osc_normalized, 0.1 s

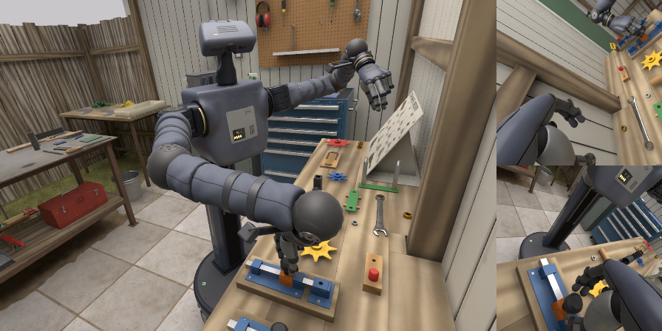R 562 -234 82, -1 1 -100, -87 50 1, 35, tips 15 22 125, 24 71 126, 6 72 125, -10 40 66, -21 39 60. L 462 280 302, 38 6 -92, -66 72 -23, 47, tips 15 -16 124, 24 -78 126, 7 -78 125, -10 -40 66, -21 -39 59. Base. Camera 850 -530 508, -73 54 -42, 62 78 -8

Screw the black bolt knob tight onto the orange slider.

[0.003, -0.002, 0.003, 0.003, 0.001, 0.258, 0.27, 0.000, 0.000, 0.000, 0.000, 0.000, 0.000, 0.000, 0.000, 0.000, 0.000, 0.000, 0.000, 0.000, 0.000, 0.000, 0.000, 0.000, 0.000, 0.000, 0.000, 0.000, 0.01, 0.000, 0.000, 0.000, 0.000, 0.000, 0.000, 0.000, 0.000, 0.000, 0.000, 0.000, 0.000, 0.000, 0.000, 0.000, 0.000, 0.000, 0.000]
